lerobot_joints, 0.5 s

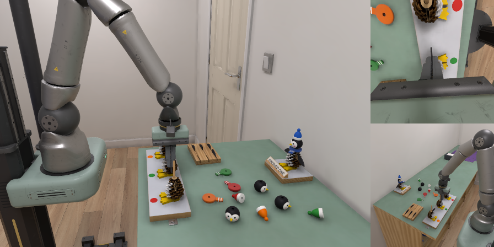R joints 14 13 1 135 -1 32 -102, 375 -78 84, 0 0 -100, -100 -1 0, 2. Torso joints 481. Base. Camera 303 -783 485, 16 92 -35, 99 -17 0
{"j1.pos": 14.1, "j2.pos": 13.1, "j3.pos": 1.3, "j4.pos": 135.1, "j5.pos": -1.1, "j6.pos": 31.9, "j7.pos": -102.4, "grip.pos": 2, "t1.pos": 481.0, "forward.pos": 0.0, "left.pos": 0.0, "turn_left.pos": 0.0}

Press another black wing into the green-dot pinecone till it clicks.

{"j1.pos": 14.1, "j2.pos": 13.5, "j3.pos": 1.4, "j4.pos": 135.2, "j5.pos": -1.0, "j6.pos": 31.5, "j7.pos": -102.4, "grip.pos": 0, "t1.pos": 481.1, "forward.pos": 0.0, "left.pos": 0.1, "turn_left.pos": 0.0}
